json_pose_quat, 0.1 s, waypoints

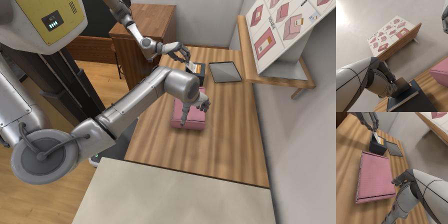R 622 -80 955, -3 -16 -99, 49 86 -16, 104, tips 9 -10 133, 25 111 135, 7 112 136, -12 113 131. L 527 283 944, 74 6 -66, -66 -5 -75, 0, tips 18 -44 133, 24 -57 135, 6 -59 134, -11 -54 131. Base. Camera 642 -453 1478, -18 56 -81, 96 27 -3
{"right": {"position": [0.622, -0.080, 0.955], "rotation": [0.004, 0.253, 0.964, -0.083], "gripper": 0.104, "thumb": [0.009, -0.010, 0.133], "index": [0.025, 0.111, 0.135], "middle": [0.007, 0.112, 0.136], "ring": [-0.012, 0.113, 0.131]}, "left": {"position": [0.527, 0.283, 0.944], "rotation": [0.302, -0.669, 0.621, -0.277], "gripper": 0.000, "thumb": [0.018, -0.044, 0.133], "index": [0.024, -0.057, 0.135], "middle": [0.006, -0.059, 0.134], "ring": [-0.011, -0.054, 0.131]}, "base": [0.000, 0.000, 0.000]}

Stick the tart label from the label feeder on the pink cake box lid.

{"right": {"position": [0.621, -0.080, 0.954], "rotation": [0.006, 0.258, 0.962, -0.084], "index": [0.025, 0.113, 0.135]}, "left": {"position": [0.535, 0.284, 0.958], "rotation": [0.311, -0.664, 0.617, -0.285], "thumb": [0.016, -0.048, 0.133], "index": [0.024, -0.055, 0.134], "middle": [0.006, -0.059, 0.135]}, "base": [0.001, 0.000, 0.000]}
